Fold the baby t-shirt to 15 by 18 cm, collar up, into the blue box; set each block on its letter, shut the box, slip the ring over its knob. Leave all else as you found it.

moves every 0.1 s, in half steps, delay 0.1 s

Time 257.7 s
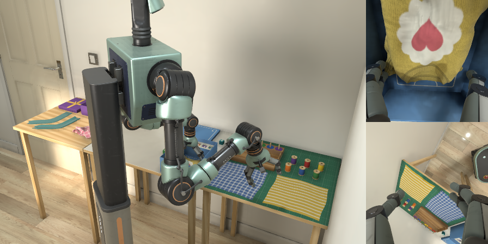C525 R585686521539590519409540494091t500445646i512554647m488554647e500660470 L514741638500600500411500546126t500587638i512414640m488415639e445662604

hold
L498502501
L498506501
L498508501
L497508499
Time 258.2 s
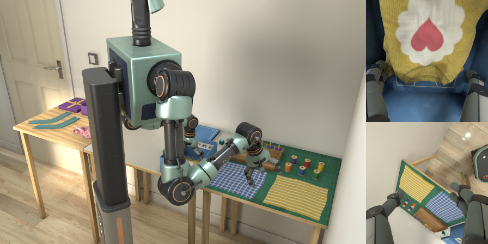C525 R585686521539590519409540494091t500445646i512554647m488554647e500660470 L514742638500600500411500546126t500587638i512414640m488415639e445662604

L499506498
L499506498
L500506500
L498508501
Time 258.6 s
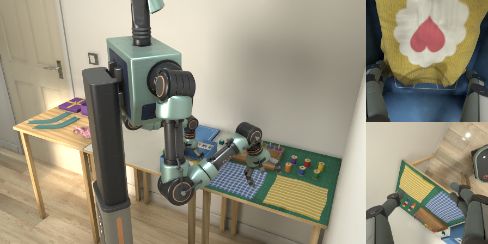C525 R585686521539590519409540494091t500445646i512554647m488554647e500660470 L514743638500600500411500546126t500587638i512414640m488415639e446662604

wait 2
L497498499
hold
Lt500494504i500504503m500502502
L496496501t500493504i500505503m500503502
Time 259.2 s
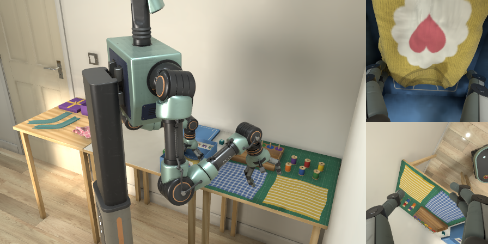C525 R585686521539590519409540494091t500445646i512554647m488554647e500660470 L514744638500600500411500546126t500587638i512414639m488415639e446662604

L494494502t500493504i500506504m500504503
L491492503i500506503m500505503
L491492503m500504503
L492492503m500502501
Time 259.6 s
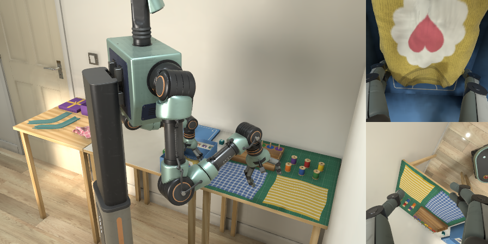C525 R585686521538590519409540494091t500445646i512554647m488554647e500660470 L513744639500600500411500546126t500580643i512420643m488418642e445662605

L494494502t500488504i500510504m500510504
Lt500478507i500518506m500518506
Lt500503499i500498499m500500501
Lt500501500i500507501m500501501
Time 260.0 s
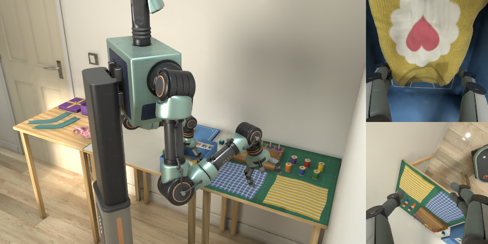C525 R585686521539590519409540494091t500445646i512554647m488554647e500660470 L512743639500600500411500546123t500568647i512430647m488428646e444662605

Lt500497501i500510501m500504501
Lt500493503i500512502m500506502
Lt500497501i500506500m500503501
Lt500502499i500500499m500499500
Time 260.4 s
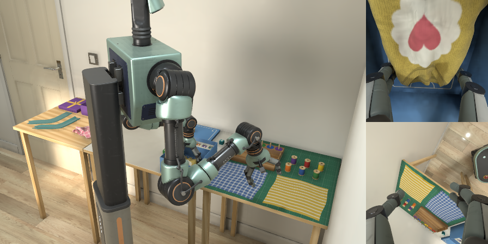C525 R585686521539590519409540494091t500445646i512554647m488554647e500660470 L512743639500600500411500546114t500566648i512439648m488432648e444662605

L499496498t500503498i500498499m500498499
L499492498t500503498
L497488499
L498486501i500500499m500500499
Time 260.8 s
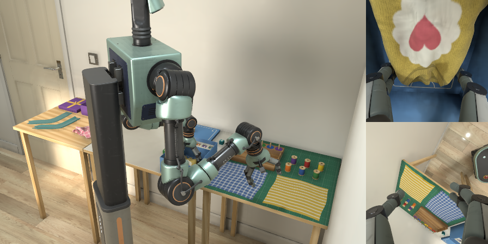C525 R585686521539590518409540494091t500445646i512554647m488554647e500660470 L512742639500600500411500546117t500568647i512439647m488431648e443662605

hold
hold
Lt500506499i500487500m500495500
Lt500509497i500483498m500491498
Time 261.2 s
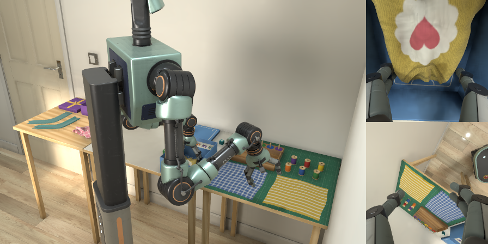C525 R585686521539590519409540494091t500445646i512554647m488554647e500660470 L512740639500600500411500546117t500569646i512439647m488431647e443662605

hold
L497498499t500505498i500495498
Lt500502499
Lt500499501i500502501m500502501
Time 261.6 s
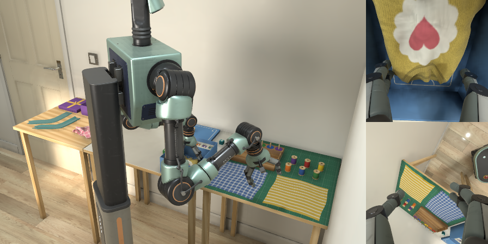C525 R585686521539590519409540494091t500445646i512554647m488554647e500660470 L512740639500600500411500546126t500578644i512423645m488423645e443662605

L500494500t500503498i500497498m500497498
L499484498t500503498
L499472498
L499464496
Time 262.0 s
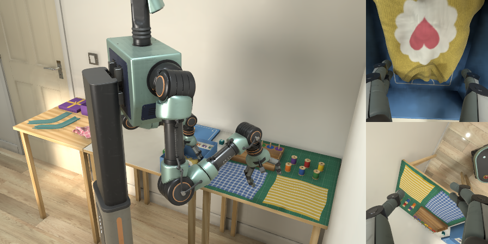C525 R585686521538590518409540494091t500445646i512554647m488554647e500660470 L512739639500600500411500546126t500580642i512421644m488421644e443662605

L501458496
L501456496
L499456496
L498456494
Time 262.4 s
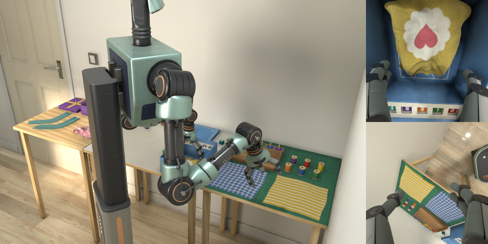C525 R585686521539590519409540494091t500445646i512554647m488554647e500660470 L513731639500600500411500546126t500582641i512420643m488420643e441662605

L495456493
L495456491
L495458491
L495458491
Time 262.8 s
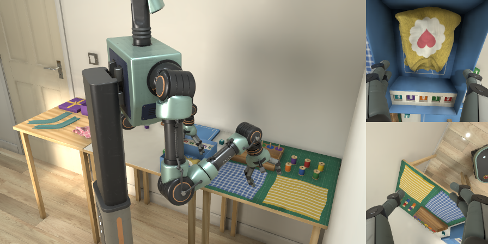C525 R585686521538590518409540494091t500445646i512554647m488554647e500660470 L512722637500600500411500546126t500582641i512420643m488420643e439661605

L495462491
L495470493
L496482495
L497492497
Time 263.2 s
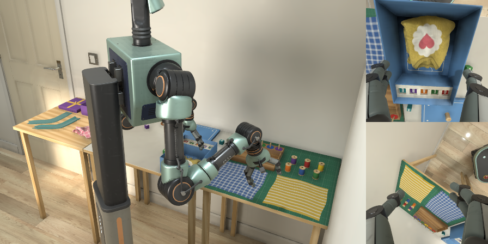C525 R585686521539590519409540494091t500445646i512554647m488554647e500660470 L511715636500600500411500546126t500582641i512420643m488420643e438661604

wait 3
L500498500t500499501i500501501m500501500
Lt500497502i500503502m500503501
Lt500495503i500505503m500505503
Lt500495503i500505503m500505503
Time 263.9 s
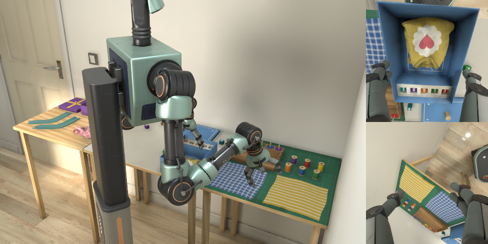C525 R585686521539590519409540494091t500445646i512554647m488554647e500660470 L511714635500600500411500546126t500581642i512421643m488421643e438661604

Li500504502
hold
hold
hold
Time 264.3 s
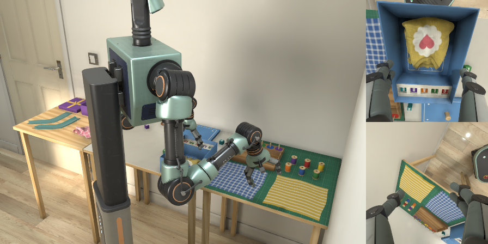C525 R585686521539590519409540494091t500445646i512554647m488554647e500660470 L511714635500600500411500546126t500576645i512426646m488426646e438661604

L494498502500496500500t500494500i500506500m500506500
L491498503502490499500t500488500i500513500m500513500
L486498507501484497500t500488500i500512500m500512500
L482500510501478497500t500490500i500511500m500511500
L479500514501472497500t500493500i500512500m500512500
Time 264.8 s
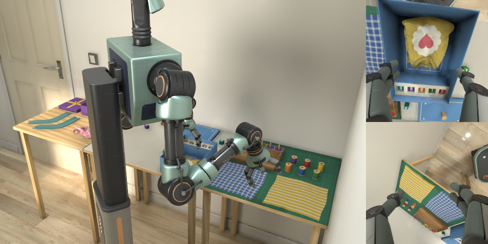C525 R585686521538590519409540494091t500445646i512554647m488554647e500660470 L510714636501600501408500540111t500565646i512437647m488437647e436661605

L476498517503468497500t500495500i500512500m500512500
L474498518503466497500t500495500i500512500m500511500
L473498520502464495500t500493500i500512500m500512500
L473498520501464496500t500492500i500512500m500512500
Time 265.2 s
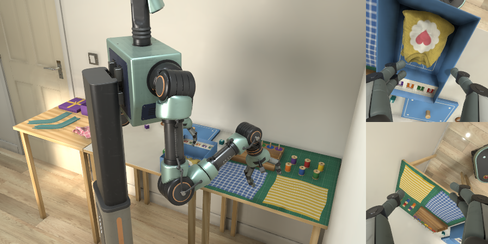C525 R585686521538590519409540494091t500445646i512554647m488554647e500660470 L506714640502600503402502519089t500557646i512451647m488451647e430659609

L471498521501464497500t500491500i500512500m500512500
L471498521503464497500t500491500i500512500m500512500
L471500521503464497500t500491500i500510500m500511500
L471498521503464497500t500491500i500505500m500505500
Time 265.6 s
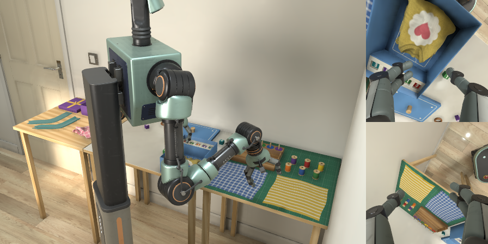C525 R585686521538590518409540494091t500445646i512554647m488554647e500660470 L500714644504600505400504494065t500547646i512465647m488465647e423656616

L473498520503464497500t500489500i500504500m500504500
L471498521502464495500t500488500
L471500521502464495500t500498499i500504499m500504499
L470500523502464495500t500491498i500509498m500509498
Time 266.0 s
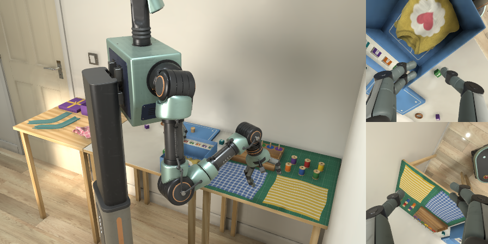C525 R585686521539590519409540494091t500445646i512554647m488554647e500660470 L495714649505600508405507469046t500534646i512471647m488471647e416651622

L470500523502464495500t500497500i500502500m500502500
L466504525502464495500t500489498i500505499m500505499
L465508527502464493500t500500501i500495501m500495501
L465514527502464493500i500496501
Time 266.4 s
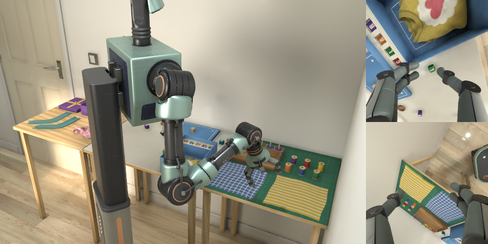C525 R585686521539590519409540494091t500445646i512554647m488554647e500660470 L489715654506599511417511445034t500528645i512476646m488477646e409644629

L465518527502464493500
L469522526502464493500m500498500
L473524525502464493500
L481528517502468495500
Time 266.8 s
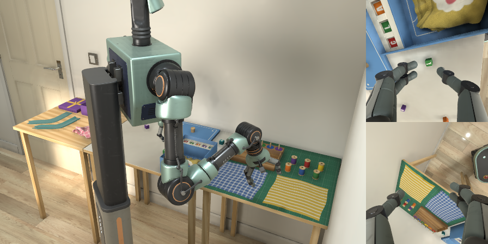C525 R585686521539590518409540494091t500445646i512554647m488554647e500660470 L482718660508599514434515426039t500529646i512473647m488472647e404637635

L485532512502474495500
L489536506501480496500
L492538503501484497500
L497534503501488497500
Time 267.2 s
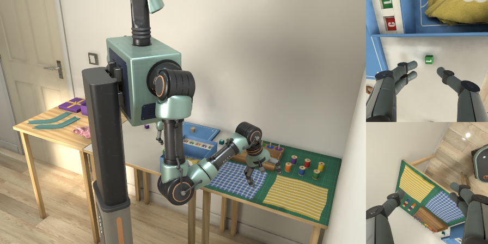C525 R585686521539590518409540494091t500445646i512554647m488554647e500660470 L479725663508598516451518415039t500529646i512473647m488472646e404638632

L499526503501492497500
L498514501
L497502499500498500500
hold
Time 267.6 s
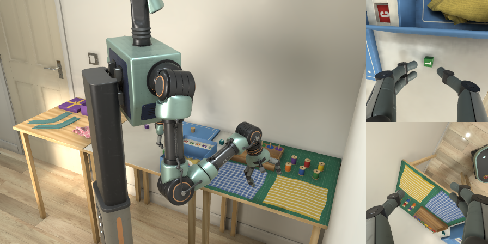C525 R585686521539590518409540494091t500445646i512554647m488554647e500660470 L479731664508598517456519412039t500529646i512473647m488472646e405642628

L499498498
hold
L499504498
L500512500
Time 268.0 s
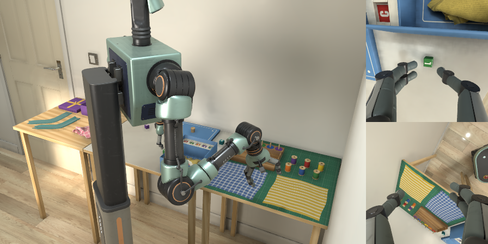C525 R585686521539590518409540494091t500445646i512554647m488554647e500660470 L479731664508598517457519412039t500529646i512473647m488472646e405642628

L500518500502502499500
L503522501
L502522499500502500500
L500522500
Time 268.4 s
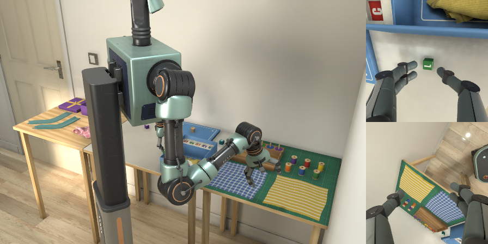C525 R585686521539590518409540494091t500445646i512554647m488554647e500660470 L479736664509598517456519412039t500529646i512473647m488472646e407644626

L500524500
L500524500
L500520500
L500514500
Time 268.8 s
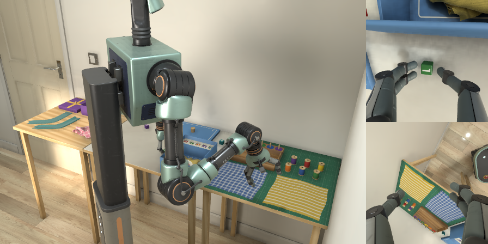C525 R585686521539590518409540494091t500445646i512554647m488554647e500660470 L479741665508598517456519412039t500529646i512473647m488472646e410647624

L500508500
hold
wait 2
Lt500494500i500505500m500505500
hold
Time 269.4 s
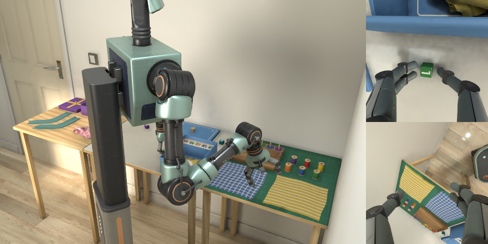C525 R585686521539590518409540494091t500445646i512554647m488554647e500660470 L479743665509598517456519412039t500529646i512473647m488472646e411648623

Lt500494500i500505500
Lt500494500i500505500m500505500
Lt500494500i500505500m500505500
Lt500494500i500505500
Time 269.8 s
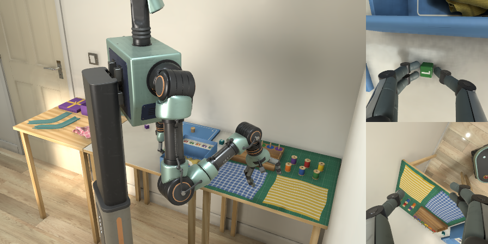C525 R585686521539590518409540494091t500445646i512554647m488554647e500660470 L479742665509598517456519412027t500522646i512478647m488477646e411648623

Lt500499500i500502500m500505500
Lt500496499i500503499m500502500
Lt500492497i500506498m500505499
Lt500488495i500509497m500507497
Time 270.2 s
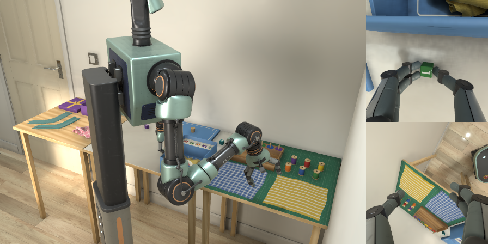C525 R585686521539590518409540494091t500445646i512554647m488554647e500660470 L479742665509598517456519412022t500519646i512481647m488480647e411648623

Lt500488495
Lt500488496i500510497m500509497
hold
hold
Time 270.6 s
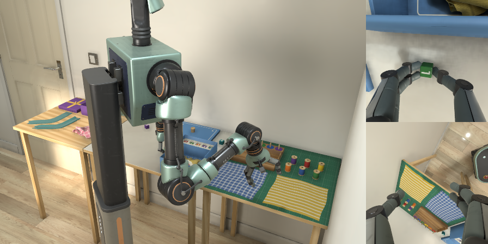C525 R585686521539590518409540494091t500445646i512554647m488554647e500660470 L479742665509598517456519412020t500518645i512481647m488481646e411648623

hold
hold
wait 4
L498488501
L496476501
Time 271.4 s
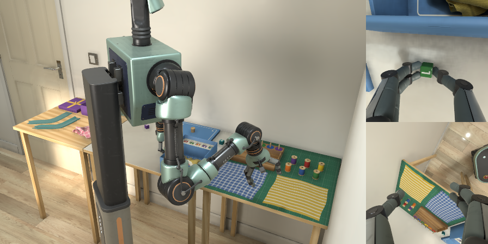C525 R585686521539590518409540494091t500445646i512554647m488554647e500660470 L479742665509598517456519412020t500518646i512481647m488481646e411648623

L496462499
L499452498
L503440501
L510432503
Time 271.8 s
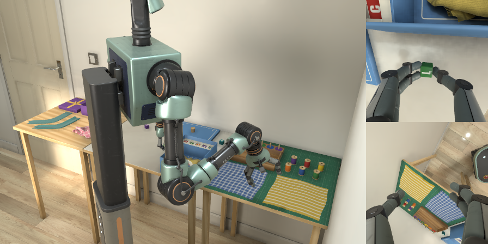C525 R585686521539590518409540494091t500445646i512554647m488554647e500660470 L479734665509598517456519412020t500518646i512481647m488481646e408644626

L517432505
L524440507
L530450506
L536460504
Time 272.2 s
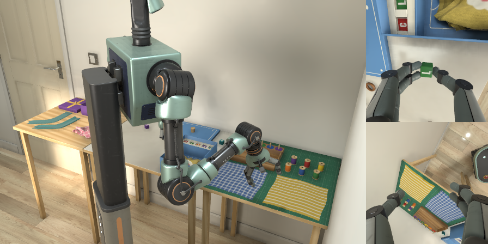C525 R585686521539590518409540494091t500445646i512554647m488554647e500660470 L483721666509598517456519412020t500518646i512481647m488481646e405638634

L546472503
L556476501
L564480501
L568484499
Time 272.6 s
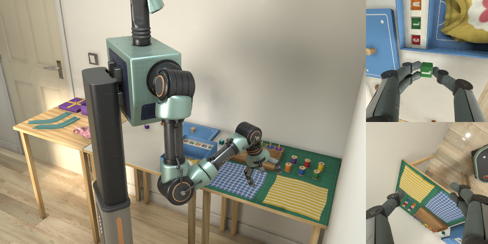C525 R585686521539590518409540494091t500445646i512554647m488554647e500660470 L493716667509598517456519412020t500518646i512481647m488481646e412642635

L571492496
L570498494
L569502492
L565508492
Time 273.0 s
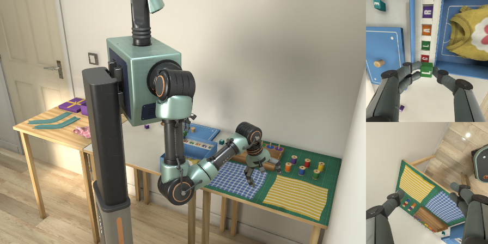C525 R585686521539590518409540494091t500445646i512554647m488554647e500660470 L508715667508598517456519412020t500518646i512481647m488481646e427652629

L549514493
L526518495
L508524499
L501524502
